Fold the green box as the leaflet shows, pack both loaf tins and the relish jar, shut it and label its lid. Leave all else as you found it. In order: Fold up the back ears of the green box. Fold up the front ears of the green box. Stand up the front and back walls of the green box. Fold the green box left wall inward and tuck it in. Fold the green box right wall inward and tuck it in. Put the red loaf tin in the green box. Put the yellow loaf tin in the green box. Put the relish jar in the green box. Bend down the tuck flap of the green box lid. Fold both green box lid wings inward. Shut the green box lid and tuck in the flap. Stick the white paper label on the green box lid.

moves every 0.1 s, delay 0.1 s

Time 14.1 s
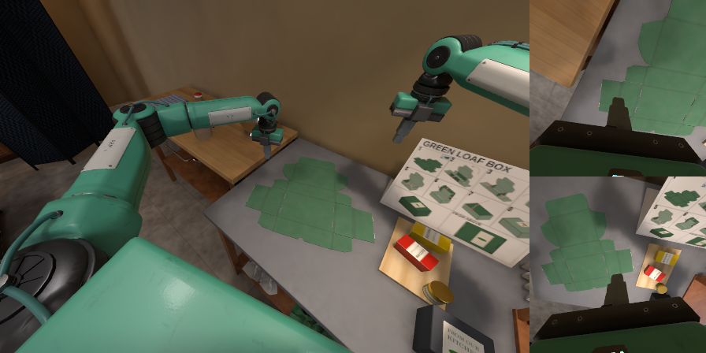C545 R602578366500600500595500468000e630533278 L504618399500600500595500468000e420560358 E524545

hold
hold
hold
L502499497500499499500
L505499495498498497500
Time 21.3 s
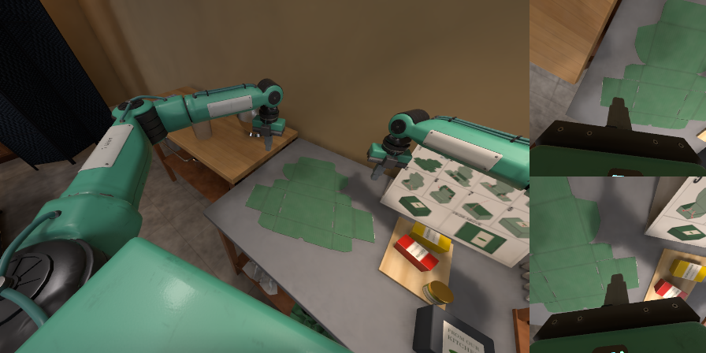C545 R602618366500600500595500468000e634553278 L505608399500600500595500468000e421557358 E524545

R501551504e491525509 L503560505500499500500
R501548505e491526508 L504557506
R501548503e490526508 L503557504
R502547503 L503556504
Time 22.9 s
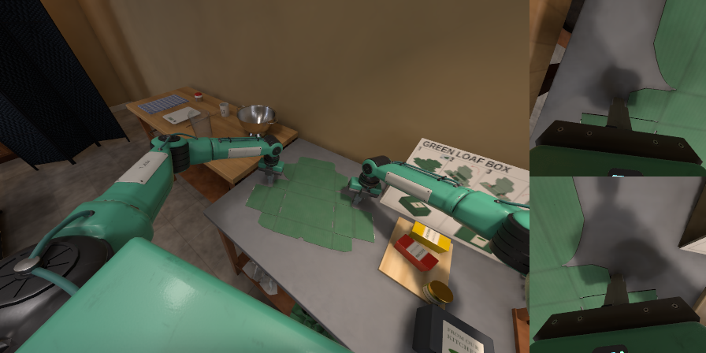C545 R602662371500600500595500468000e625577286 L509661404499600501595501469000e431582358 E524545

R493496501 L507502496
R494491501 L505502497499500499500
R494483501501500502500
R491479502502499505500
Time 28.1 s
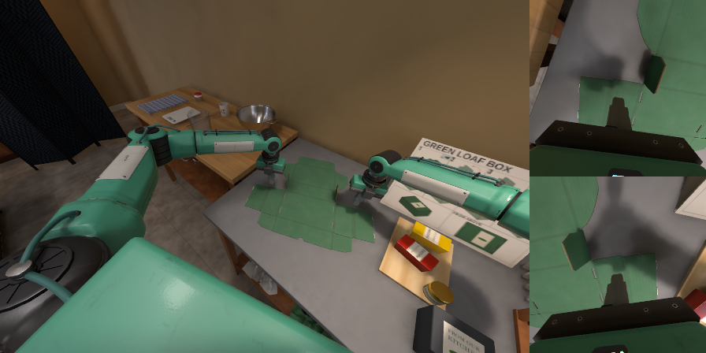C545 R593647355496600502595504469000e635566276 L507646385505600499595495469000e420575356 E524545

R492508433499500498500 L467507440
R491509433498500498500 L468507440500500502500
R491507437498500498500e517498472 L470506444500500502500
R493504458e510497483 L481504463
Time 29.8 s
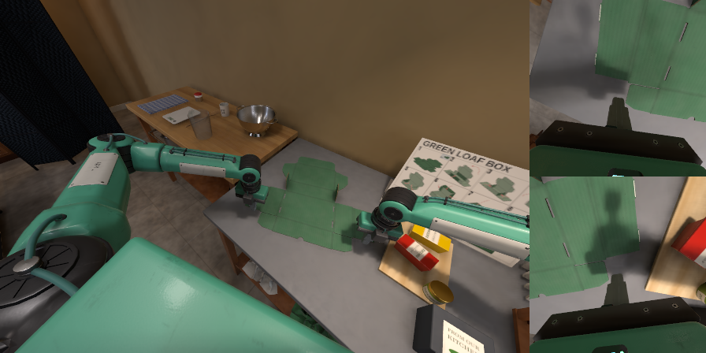C545 R589651321500600500595500469000e649564257 L490650356501600500595500469000e399576348 E524545

R493533502 L504533499
R497521501 L502521500500500500500
R499510499 L501509498
L500502498
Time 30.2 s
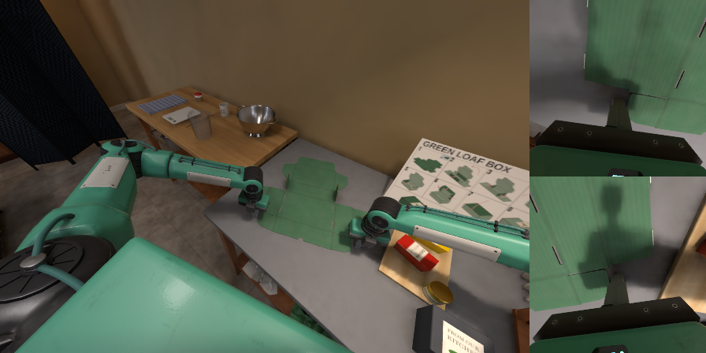C545 R586662322500600500595500468000e646571261 L491662355500600500595500469000e402580348 E524545

R499504498500499500500
hold
hold
R496503500 L503502497
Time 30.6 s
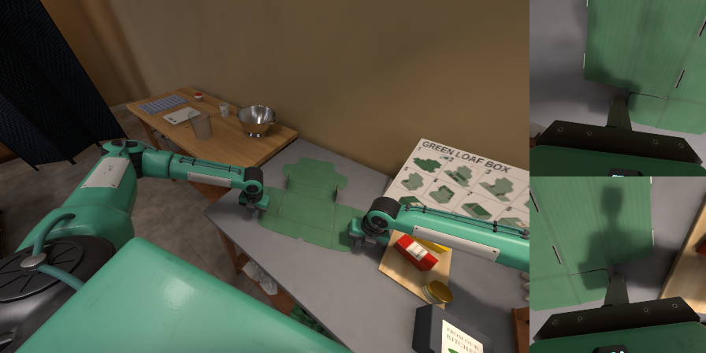C545 R586662322500600500595500469000e646571261 L491662356500600500595500469000e403581349 E524545

R492502501 L507502496
R490502501 L509502496
R491502501 L508501496
R493502501 L507496497
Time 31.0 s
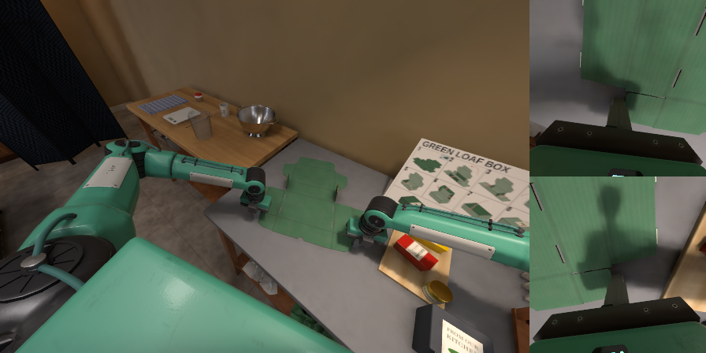C545 R585662323501600500595499469000e645571263 L493662355499600500595501469000e404581350 E524545

L505490497
L507483497499501497500
L510479496498501495500
L513478495497500492500
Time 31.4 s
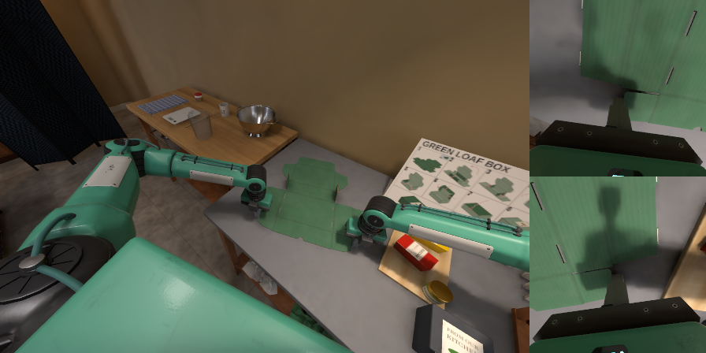C545 R584662323501600500595499469000e645571263 L494658355500600500595500469000e404580350 E524545

L516479494497500490500
L519482492496500488500
L522486491496500487500
L525492490496500488500
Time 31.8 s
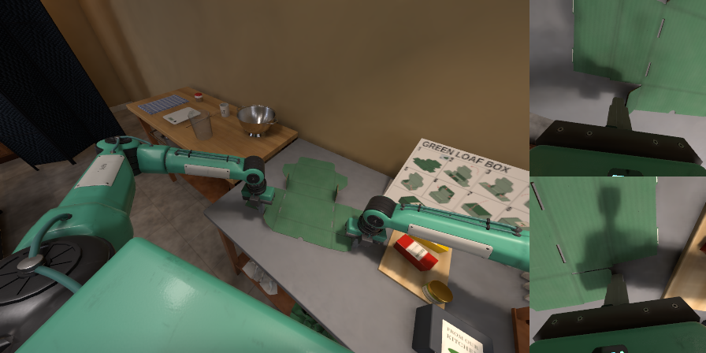C545 R584662323501600500595499469000e645571264 L500649353513599496594486469000e402578349 E524545

L525494491497500490500e507503503
L526498491498500494500
L527503491
L526509491500500499500
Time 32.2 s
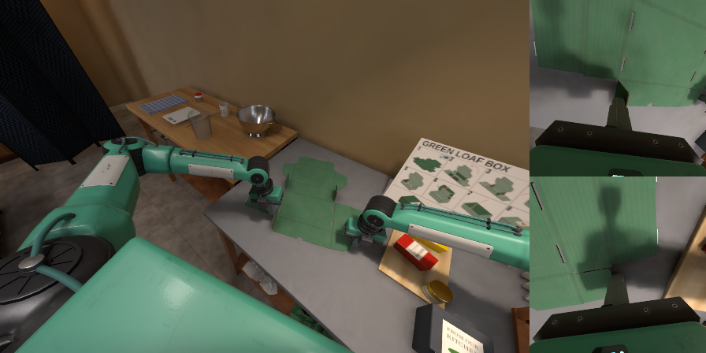C545 R584662323501600500595499469000e645571263 L511648349524597492592475470000e404580350 E524545

L523514492
L518519493
L513521495
L508522496
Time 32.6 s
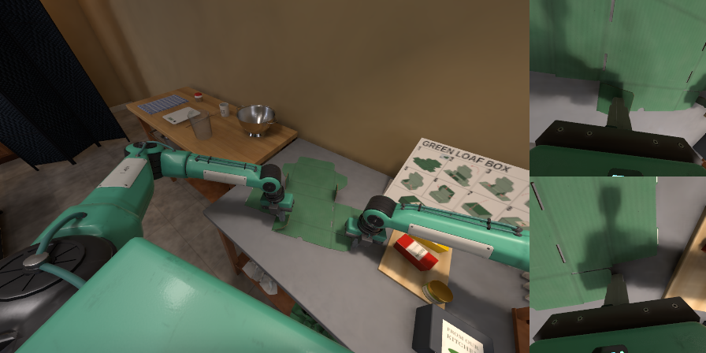C545 R584662323501600500595499469000e644571263 L520654346524597492592474470000e414585353 E524545

R495501501 L504521498
R494496501 L501514498
R493491501
R492484502501500503500
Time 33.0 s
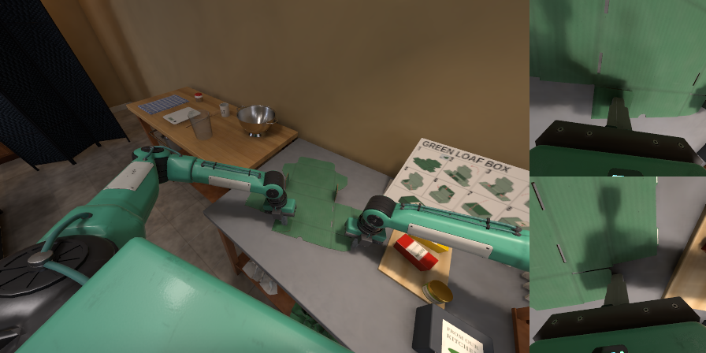C545 R584661323501600500595499469000e645571264 L522659346525597492592474470000e417589353 E524545

R489479503502500505500
R486478504503500508500
R482479505504499510500
R479482506504499512500e504497494
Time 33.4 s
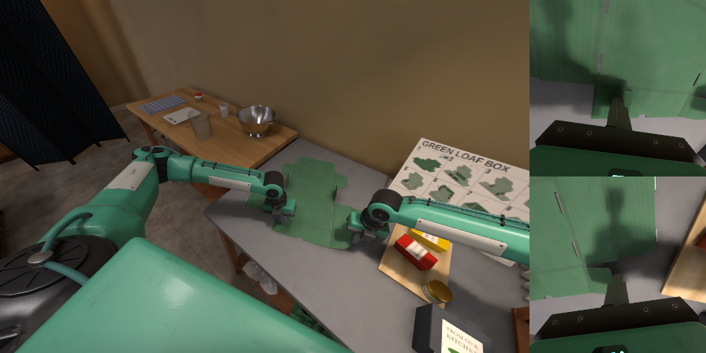C545 R581654324495600502595505468000e646569262 L521659346524597492592474470000e417589353 E524545

R476485507504499513500
R472491508504500512500 L500508499
R476494507503500510500
R485496504502500506500
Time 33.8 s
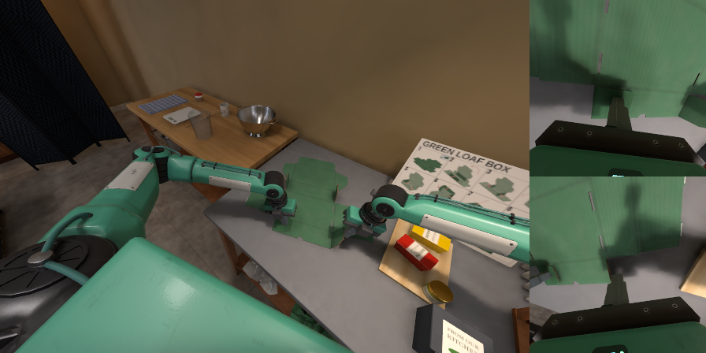C545 R572648327479598507593522470000e647569260 L522659346525597492592474470000e418589353 E524545

hold
R499499500
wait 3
R501500501
hold
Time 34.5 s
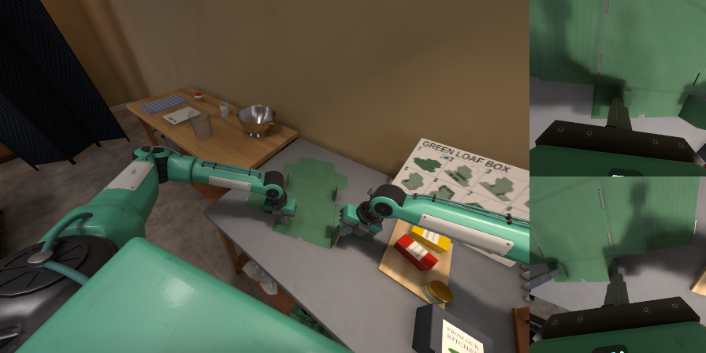C545 R570648328476597508592525470000e647570261 L522659346525597492592474470000e417589353 E524545

R501500501
hold
hold
hold
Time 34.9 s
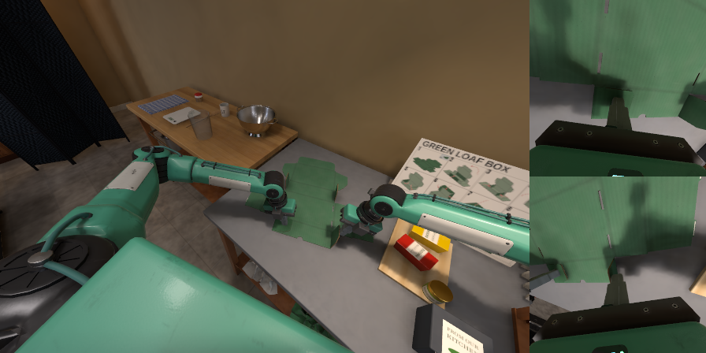C545 R570648328476597508592526470000e647570261 L522659346525597492592474470000e418589353 E524545

R488502504
R477505507
R472510508
R476515507
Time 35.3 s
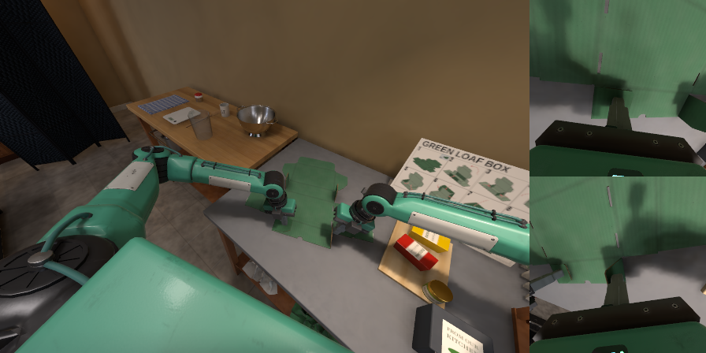C545 R564649330476597508592526470000e644572265 L522659346525597492592474470000e417589353 E524545

R481519506e486510517
R486521505 Le503500501
R491523503
R495520501 L500506499
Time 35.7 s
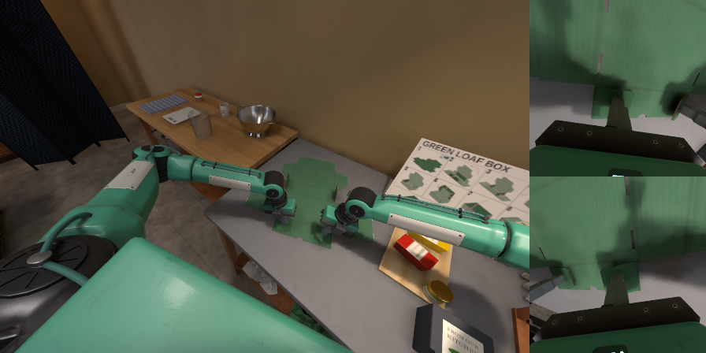C545 R557657333476597508592525470000e639576272 L522659346525597492592474470000e418588353 E524545

R501502499 L498496500500500501500
R506485497499500498500 L494483501500500502500
R515473494499500496500 L486472504501500504500
R522468491499500494500 L477469506503500506500
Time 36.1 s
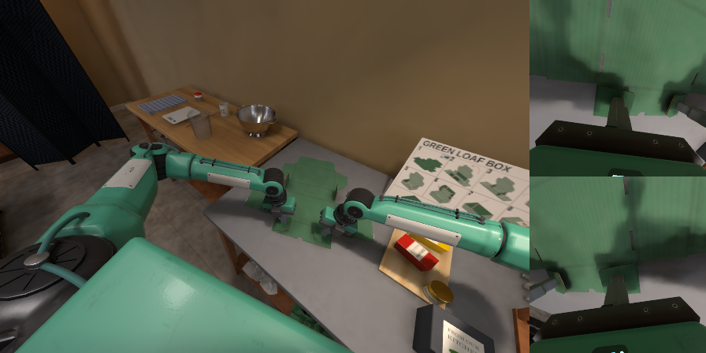C545 R557656331477597507592524470000e638577271 L520655346523597492592476470000e417586353 E524545

R531476487498500492500e511476490 L468476508503500508500
R535482488497498492510 L465483510503500508500
R526474500498491494508 L479478506502500506500
R513464513500483497513 L498469499
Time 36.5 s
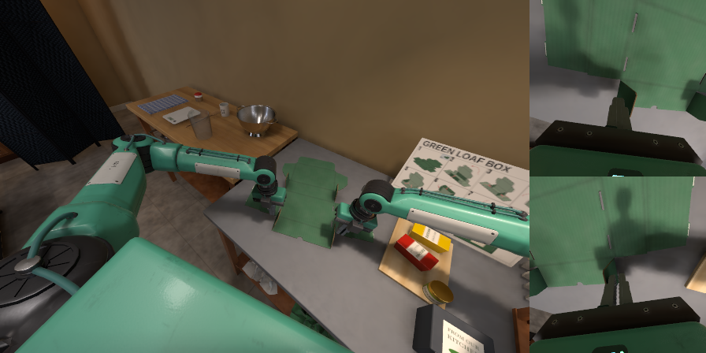C545 R570646328487599504595513471010e643567267 L508646350513599496594487469000e410579353 E524545

R508471524501475498500 L516472489500500502500e521487510
R508487528501470498523 L526484482500500502500
R508496531501466498500e486497519 L533493478501501502500
R509497532502466498512e485498519 L534498477501500502500
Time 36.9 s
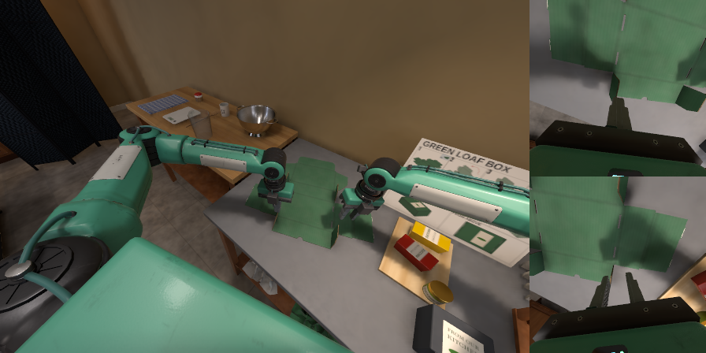C545 R574637338490599501599510508030e641562270 L515637345510599497595490469000e416574355 E524545

R509497532503466498500e483499521 L534500476501500502500
R508497531502466498511 L534500476501500502500
R508497531502465497500 L533500476501500502500
R509496533503466498512 L534499477501500502500
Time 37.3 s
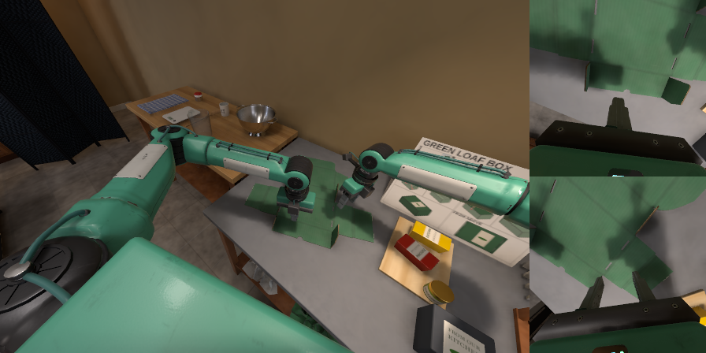C545 R578635352492600498583507555053e635560277 L529636335507600498595493469000e434575359 E524545

R509498532503466498500e480502520 L534501476500500502500e547502500
R509498532502466498511e478502520 L534500477500500502500
R509497532502466497500e476502521 L533499477501500502500
R508498532502465497512e475502520 L533500476501500502500
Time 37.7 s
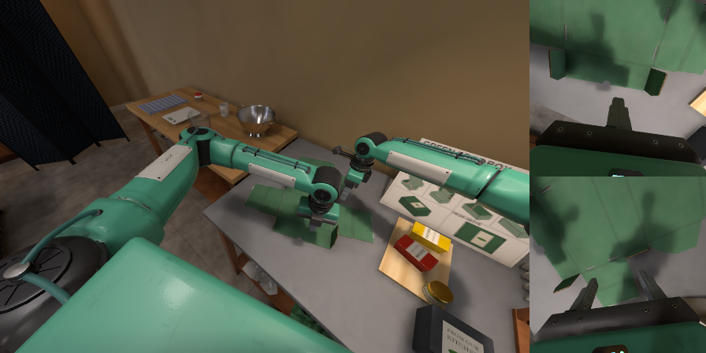C545 R581636366496600498548504588076e627562285 L543637326503600499595497469000e453577359 E524545

R508497532503465498500 L533500477501500502500
R508497530503468498500 L531499479
R505498518502480498500 L520499486501500501500
R501498506501492499500
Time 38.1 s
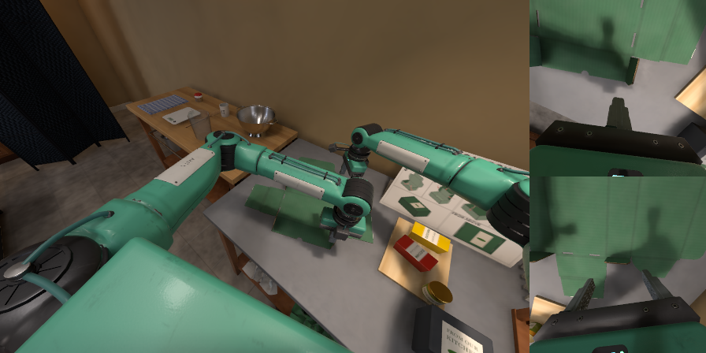C545 R585635379499600499503501600088e617563292 L557638317500600500595500469000e471578356 E524545

hold
hold
hold
hold
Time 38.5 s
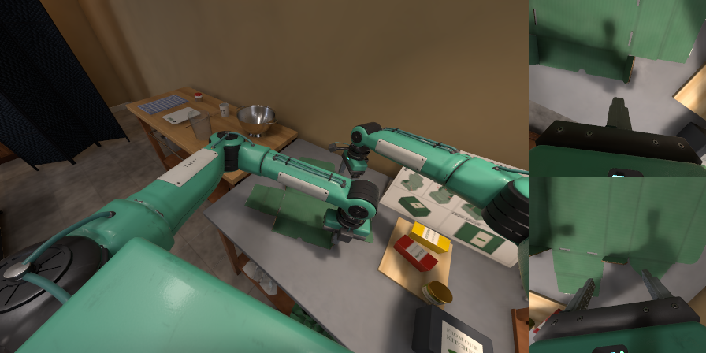C545 R585635380500600500500500600088e616563293 L557638317500600500595500469000e474578355 E524545

L499500500
hold
R498499498 L499500500
hold
R499499499
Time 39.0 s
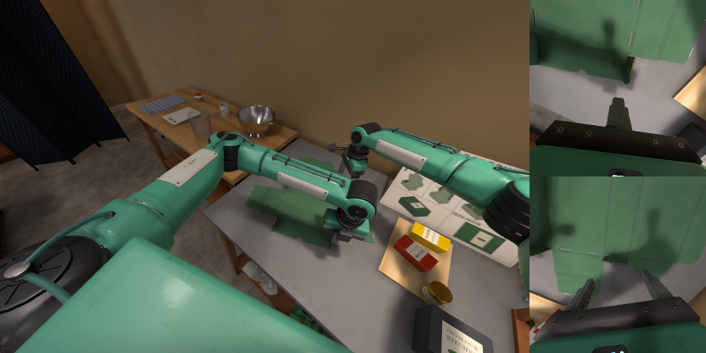C545 R585635379500600500500500600088e616563293 L557638317500600500595500469000e473578355 E524545

hold
R500508499 L499510499
R501524498500501500500 L498529498
R502537497 L498544498500501500500
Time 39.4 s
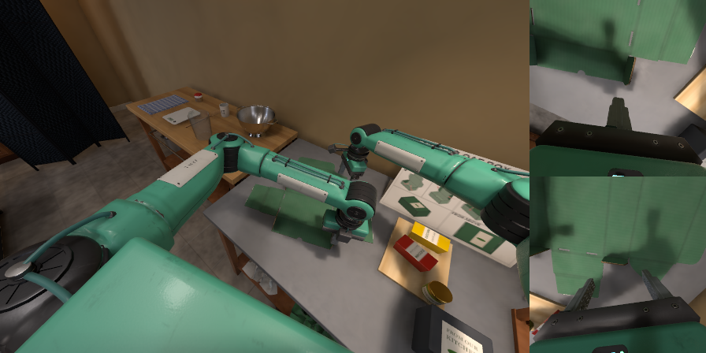C545 R585638380500600500500500600088e616564293 L557641317500600500595500469000e473579355 E524545

R502541497e493522502 L498549498
R500535495 L498542499e499521495
R497524490 L499531499
R497513489500501500500 L500517500
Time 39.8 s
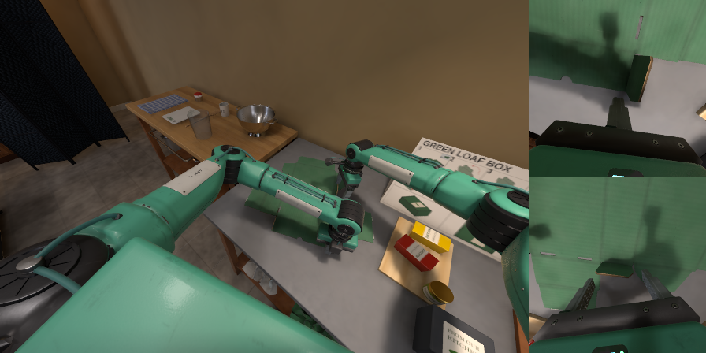C545 R586653378500600500501500600088e615571293 L557659317500600500595500468000e473588353 E524545

R498505493 L499507499
R499501498
hold
hold
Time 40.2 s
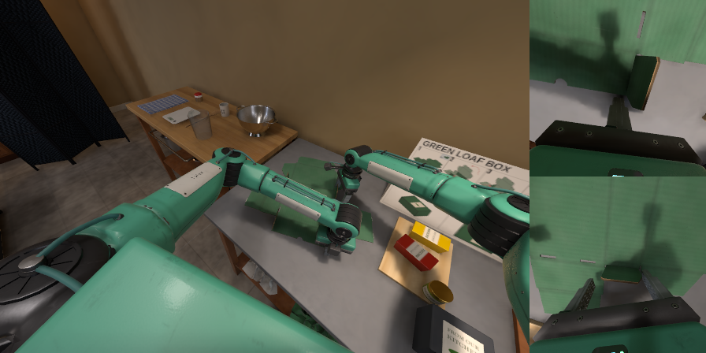C545 R585655376500600500502500600088e616573292 L557662317500600500595500468000e473590352 E524545

R498495495 L500502502
R496491490 L501502505
R496488488
R496487488 L501502504500500500500
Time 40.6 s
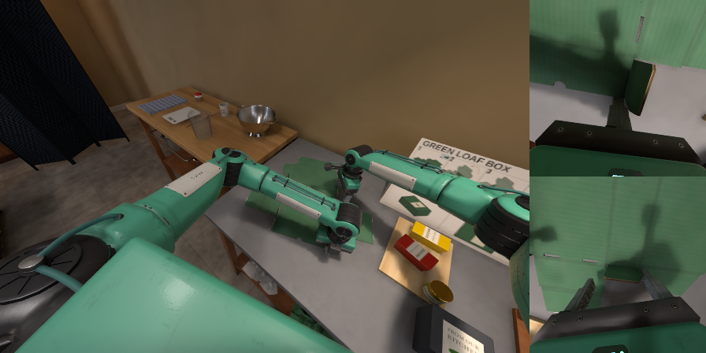C545 R585653374500600500502500600088e618572292 L557661318500600500595500468000e473590353 E524545

R495486487
R494486485497500500500
R493487482496499500500
R493490481496499500500e504492498
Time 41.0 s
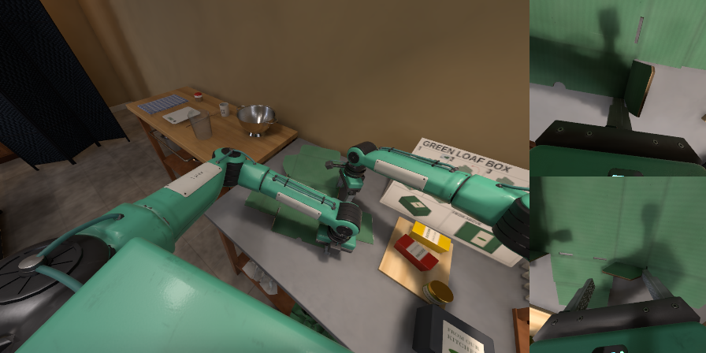C545 R583647370500600499502501600089e622568289 L557661318500600499595500468000e473590353 E524545

R493492480496499501500
R493493479496499501500
R493497478496500500500
R493500479496500500500
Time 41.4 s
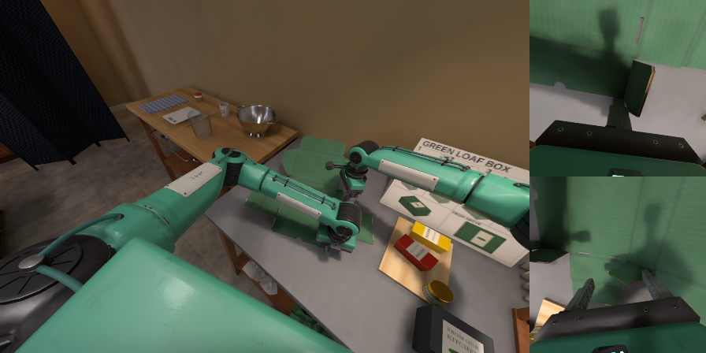C545 R581643362500600496501504600089e625565287 L557662318500600499595500468000e473590353 E524545

R492503479495500501500
R493505479
R494508480496500500500
R495511483 L501500502
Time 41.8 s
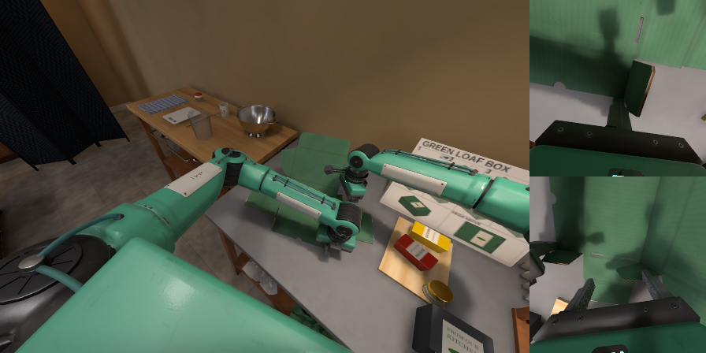C545 R578642355500600494502506600088e628564285 L557662318500600500595500468000e473590353 E524545

R496514488e499506500 L505488499
R498516494e497506502 L510475496
R500516497 L509477496
hold
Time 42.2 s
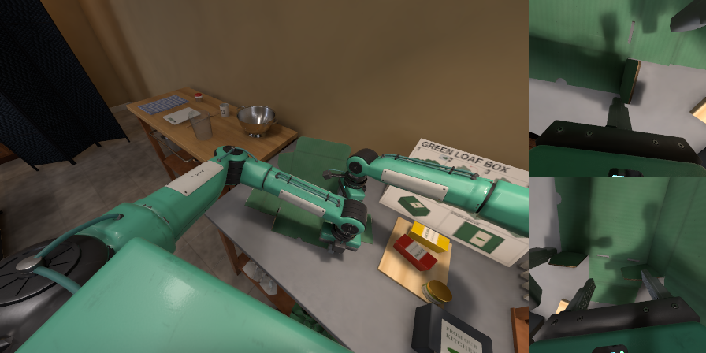C545 R577644353501600495502505600087e630564284 L560656318500600500595500468000e475588354 E524545

hold
hold
hold
hold
L500500502
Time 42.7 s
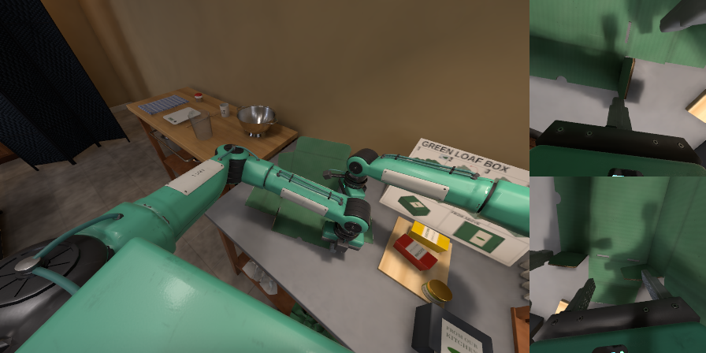C545 R577644353501600496502504600087e630564284 L561655318500600500595500468000e476587354 E524545

L500500503
hold
hold
hold
L497500499500501500500
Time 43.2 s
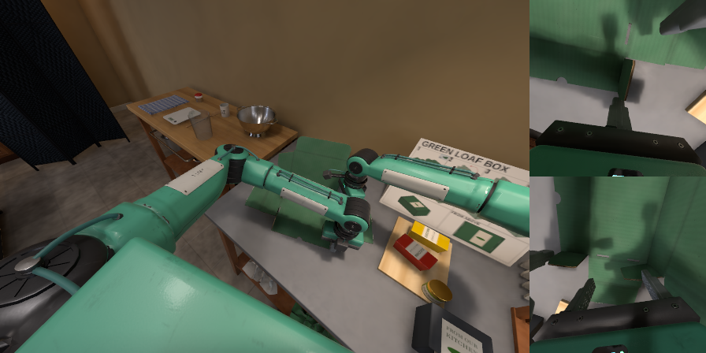C545 R577644353501600496502504600087e630564284 L561655318500600500595500468000e476587354 E524545

L496499499
L499497506501501499500
L504493513504501498500
L506489516510500496500
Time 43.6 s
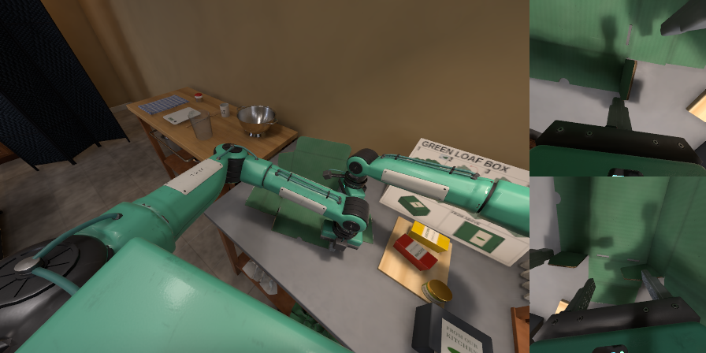C545 R577644353501600496502504600087e630564284 L560654320501600502594500467000e475587354 E524545

L506487516516500495500
L505487517520500493500e506481503
R500509497496500501500 L506488517521500492500
L506491521522500492500
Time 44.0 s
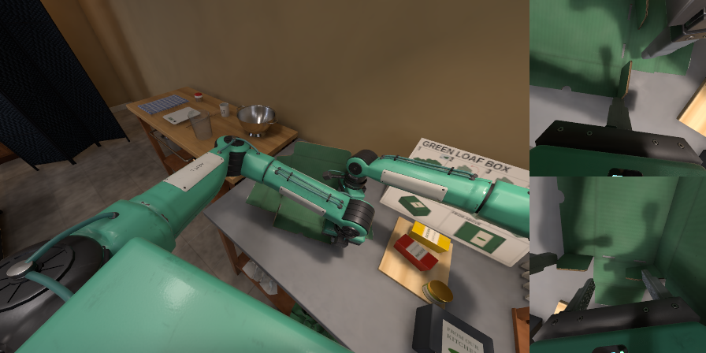C545 R577645353501600495502505600088e629565284 L562649325509597524594500466000e477581355 E524545

L505494518518499494500
L495493497502499500500
L483496473484500506500e490503503
L477509467475500509500e484514502
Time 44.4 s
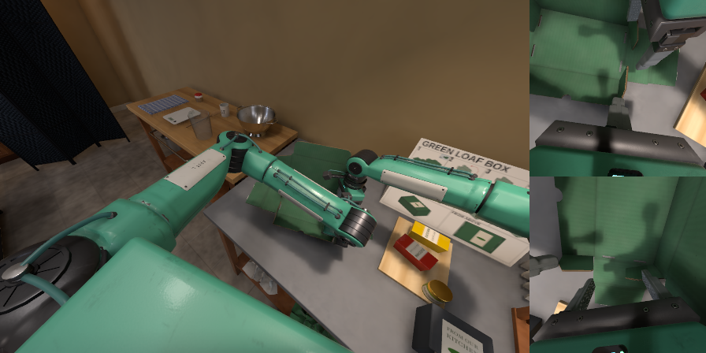C545 R577645353500600495502505600088e629565284 L562645327513592536594500467000e479577355 E524545

L478526473474500509500e481525500
L486538488478500507500e484529497
L494538500485500505500
L501523509492500503500
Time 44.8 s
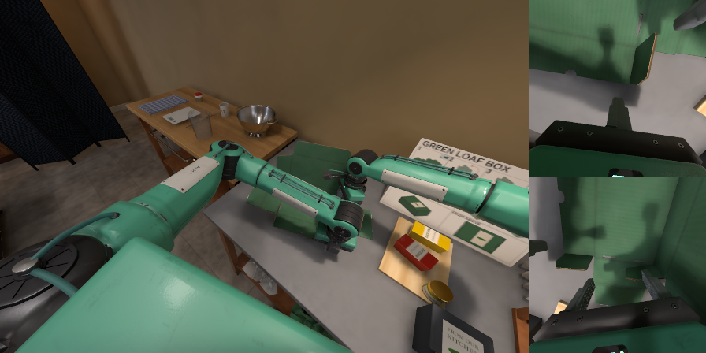C545 R577645353500600495502505600088e629565283 L555656318502600504594500467000e472585355 E524545

L504505512498500501500
L505489515503500499500
L505480515508500497500
L505476516514500495500
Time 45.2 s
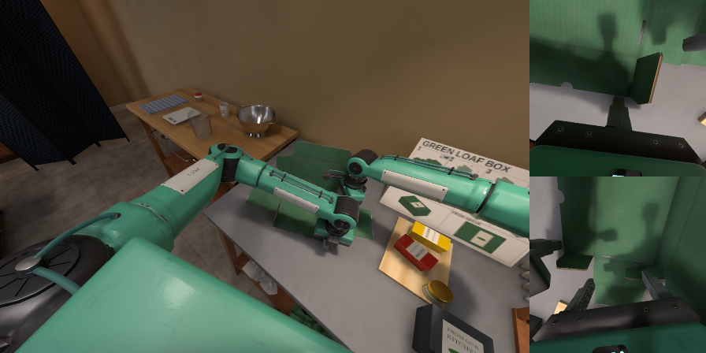C545 R577645353500600495502505600088e629565283 L557657323501600503594500467000e471588354 E524545

L506477517518500493500
L506482518521500492500e506481503
L506488518522500492500e508485501
L506494518521500493500e509491499
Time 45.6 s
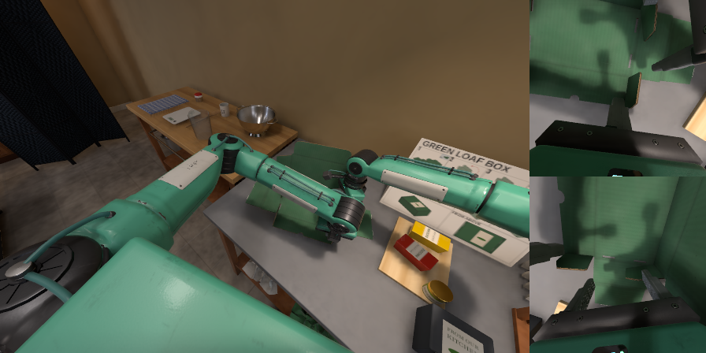C545 R577645353500600495502505600088e629565283 L559649331511595529594499467000e472580356 E524545

L506498517519500494500e509496498
L505501513515500494500e508498498
R499508496496501501500 L503501510512500495500e506501498
R496507497493507501500 L502501506507500497500
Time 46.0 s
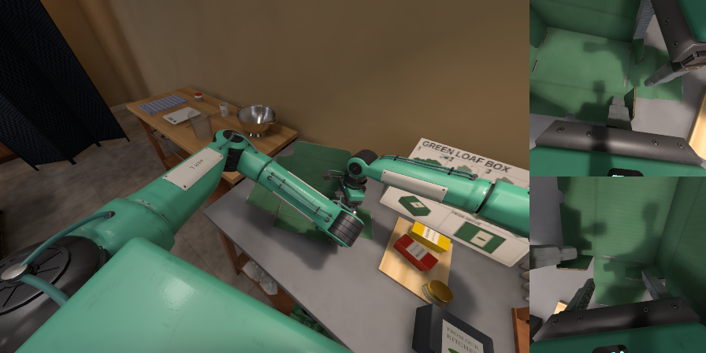C545 R577645353500600495502505600088e629565283 L561648337519583552594500467000e476577356 E524545

R493506497491513501500
R491507498494517501500 L499500500
R491509497499517500500
R494511496504512499500
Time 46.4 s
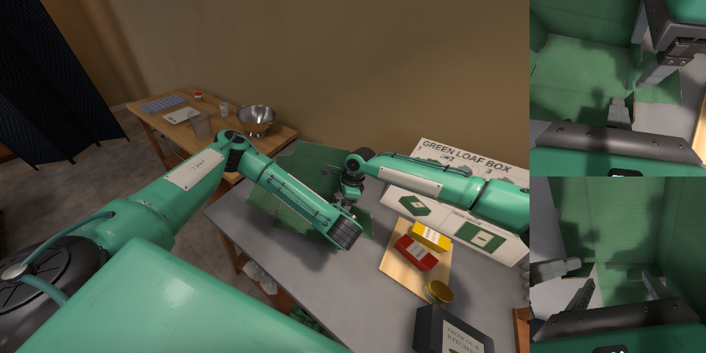C545 R575645353498600491520509598088e628565285 L562648338520581555594499467000e476577355 E524545

R498506498509505498489
hold
R498499499503500499500
hold
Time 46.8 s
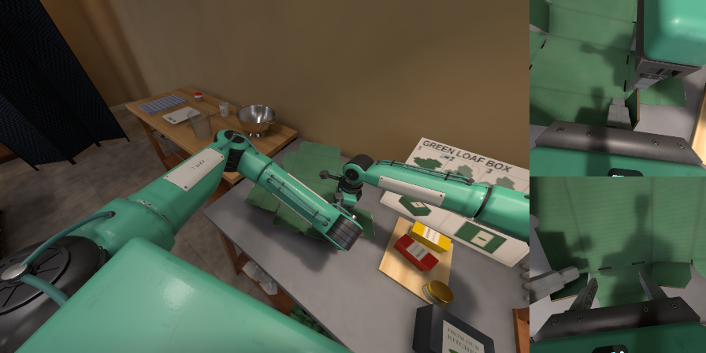C545 R573647352500600500527500596077e629566283 L562648338520581555594499467000e476577355 E524545

hold
hold
hold
hold
hold
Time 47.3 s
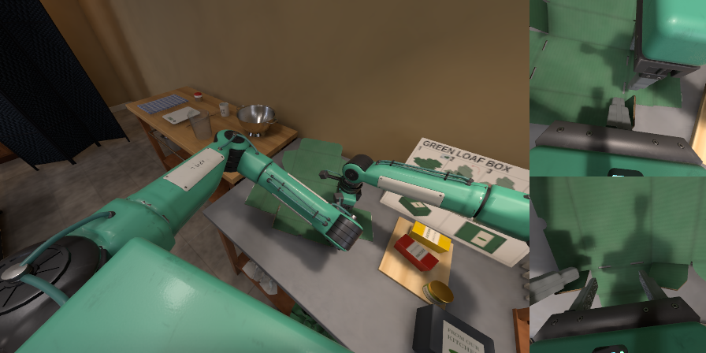C545 R573648352500600500527500596077e629566283 L562648338520581555594499467000e476577355 E524545

L499499498
L499499497
hold
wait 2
R499483498e501488500 L489478498
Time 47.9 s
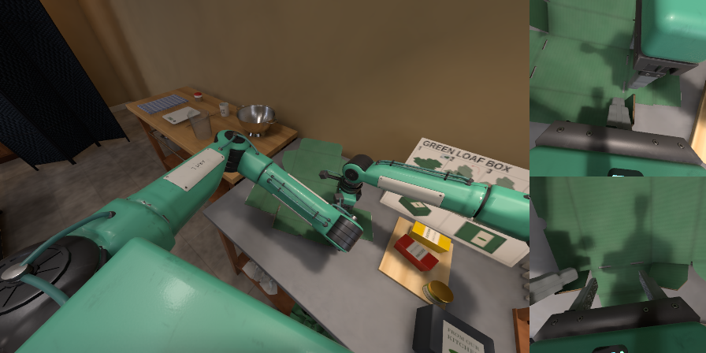C545 R573648352500600500527500596077e629566283 L562648337520581555594499467000e476577355 E524545

R499467498500499500500 L480459500499500501527
R502460503500497500500 L475460513493500503500
R505467511500494500505 L475478527486499505540e457481512
R512480524500491500500 L478492539482499506528
